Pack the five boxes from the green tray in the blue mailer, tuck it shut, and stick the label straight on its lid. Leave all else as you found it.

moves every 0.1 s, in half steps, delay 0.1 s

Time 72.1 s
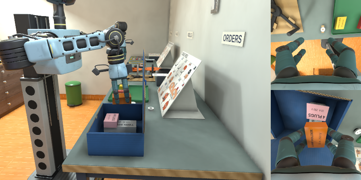C517 R487563417512599502493499600044t519470631i519531631m481530631r481470631e406519399 L473549599500600500487500401060t519538631i519462631m481462631r481538631e422515651

R499516386
R499510427
hold
hold
hold
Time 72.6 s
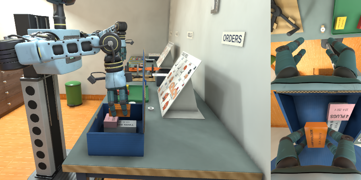C517 R487565402512599500502500600044t519470631i519531631m481530631r481470631e404519399 L473549599500600500487500401060t519538631i519462631m481462631r481538631e422515651

R498500498
hold
R500504500
R506524499
R515550495
R523576491
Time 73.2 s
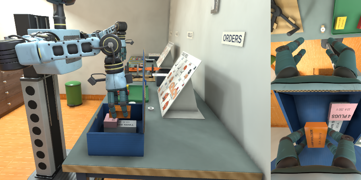C517 R488567402512599500502500600044t519470631i519531631m481530631r481470631e404519399 L473549599500600500487500401060t519538631i519462631m481462631r481538631e422515651

R527592490
R521598494
R513592495
R506576499e511512504
R502558500t500507499i500489498m500489498r500511498
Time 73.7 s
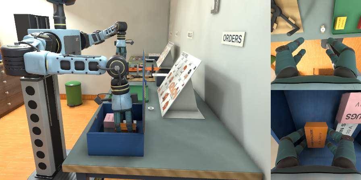C517 R492584400512599500502500600044t519470631i519531631m481530631r481470631e409523400 L474549599500600500487500401060t519538631i519462631m481462631r481538631e422515651

R500536500t500502500i500496500m500496500r500504500
Rt500499500i500501500m500501500r500499500
R498508500t500497500i500503500m500503500r500497500
Rt500495500i500505500m500505500r500495500
Rt500493500i500506500m500506500r500494500
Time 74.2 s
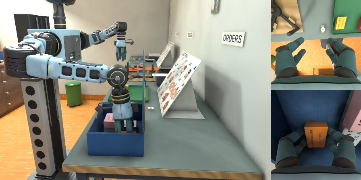C517 R492591400512599500502500600051t519467631i519534631m481534631r481467631e410524400 L473549599500600500487500401060t519538631i519462631m481462631r481538631e422515651

Rt500495500i500504500m500504500
Rt500498500i500502500
Rr500499500
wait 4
R499498504
hold
hold
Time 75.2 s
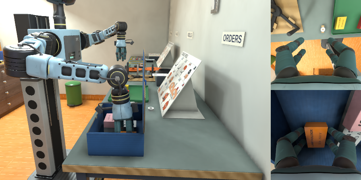C517 R492591400512599500502500600059t519462631i519538631m481537631r481463631e410524400 L473549599500600500487500401060t519538631i519462631m481462631r481538631e422515651

hold
hold
R498470500
R497442505
R495408524
R489392547
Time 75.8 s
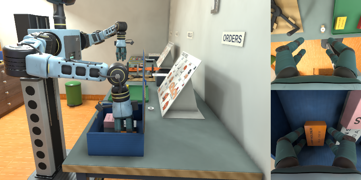C517 R492588400512599500502500600059t519462631i519538631m481537631r481463631e409524400 L474549599500600500487500401060t519538631i519462631m481462631r481538631e422515651

R486392581500500502500
R484402608501500504500t500505500i500495500m500495500r500505500
R485424634501500506500
R486448648i500495500m500495500r500505500
R488468658501500506500t500504499i500494499m500494499r500506499e554492515
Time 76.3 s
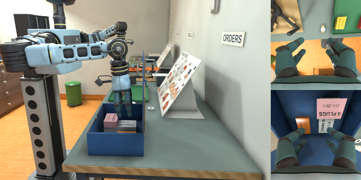C517 R490568418511599500502500600051t519467631i519534631m481534631r481466631e411520400 L473549599500600500487500401060t519538631i519462631m481462631r481538631e422515651

R487482662501498506500t500501500i500499500m500499500r500501500e566498523
R487490666501498506500e573502528
R487496666i500501500m500501500e581504534
R487498666501500506500
R487500666
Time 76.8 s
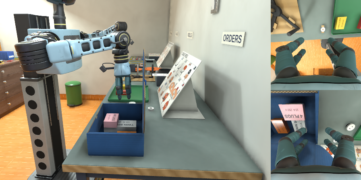C517 R488564446508600499501501600048t519468631i519532631m481532631r481468631e421520404 L473549599500600500487500401060t519538631i519462631m481462631r481538631e422515651

R489502666501500506500
R487504666
R487508664503500504500
R485512664503500504500
R483518663503500505500e587506606
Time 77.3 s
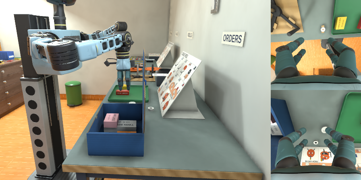C517 R487565477505600499502501600048t519468631i519532631m481532631r481468631e440521416 L474549599500600500487500401060t519538631i519462631m481462631r481538631e422515651

R481524663
R478528662503500504500
R476532660503500504500
R475536654503500504500
R475536646
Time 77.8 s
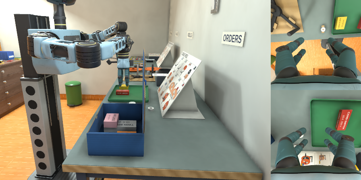C517 R483570511501600499502501600048t519468631i519532631m481532631r481468631e457524443 L474549599500600500487500401060t519538631i519462631m481462631r481538631e422515651

R477534627
R480528602
R485518566502500500500
hold
hold
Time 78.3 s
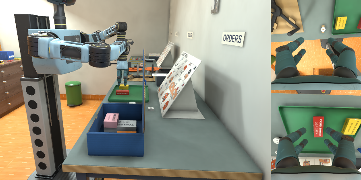C517 R480575532500600499502501600048t519468631i519532631m481532631r481468631e461526458 L474549599500600500487500401060t519538631i519462631m481462631r481538631e422515651

hold
hold
hold
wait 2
R499500496
hold
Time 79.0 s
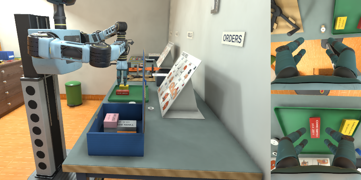C517 R479576534500600500502500600048t519468631i519532631m481532631r481468631e461527459 L473549599500600500487500401060t519538631i519462631m481462631r481538631e422515651

R499500496
hold
hold
R497520496
R497540496
R497558496e496522499
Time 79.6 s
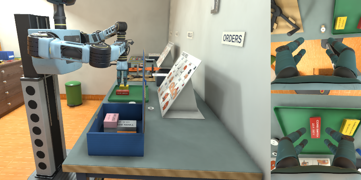C517 R479578533500600500502500600048t519468631i519532631m481532631r481468631e460528459 L473549599500600500487500401060t519538631i519462631m481462631r481538631e422515651

R499564496e496522501
R500562498
R498556498
R498538498
R498522498
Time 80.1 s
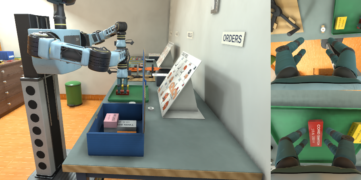C517 R480589533500600500502500600048t519468631i519532631m481532631r481468631e460531459 L473549599500600500487500401060t519538631i519462631m481462631r481538631e422515651

hold
Rt500505500i500495500m500495500r500505500
hold
Rt500505500m500495500r500505500
R498500498t500505500i500495500m500495500r500505500
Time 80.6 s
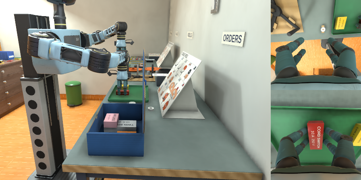C517 R479591533500600500502500600039t519473631i519528631m481528631r481472631e459533459 L474549599500600500487500401060t519538631i519462631m481462631r481538631e422515651

Rt500505500i500495500m500495500r500506500
Rt500505500m500495500r500506500
Rt500501500i500499500m500499500r500502500
Rt500504499i500493498m500493498r500507498
Rt500507497i500487496m500487496r500512496
Rt500510497i500484495m500484495r500515495
Ri500485496
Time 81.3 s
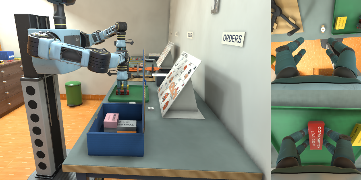C517 R479591533500600500502500600030t519477630i519524631m481524631r481477631e459533459 L474549599500600500487500401060t519538631i519462631m481462631r481538631e422515651

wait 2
R500470498
R501440494
R503418467
R507414433
R510422392
